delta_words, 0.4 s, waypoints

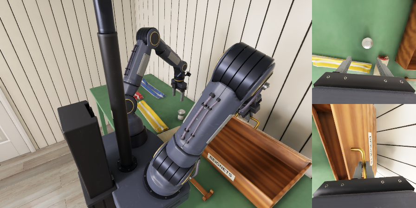R 421 472 618, 42 87 26, 74 -49 45, 10. L 148 598 1007, 0 100 0, 53 0 -85, 75. Base. Camera 794, 0 55 84, 100 1 0

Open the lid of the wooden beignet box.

R right 33 up 32 away 21 tipright 1 close 9 L right 0 tipaway 0 B500500500
